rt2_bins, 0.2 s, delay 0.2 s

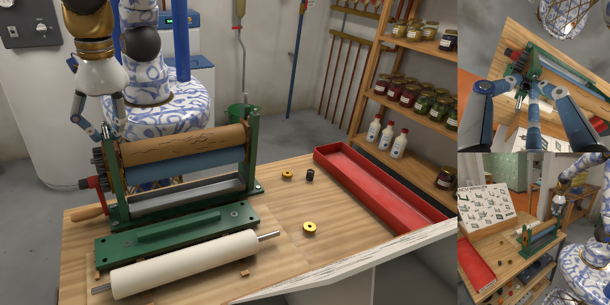R 419 -123 222, 0 0 -100, 1 100 0, 9, tips 0 -30 146, 3 1 146, -3 2 147. Base. Camera 987 -124 519, -77 34 -54, 39 92 2

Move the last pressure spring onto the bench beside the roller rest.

0 128 128 133 128 128 128 241 128 128 128 129 128 129 128 128 128 128 128 128
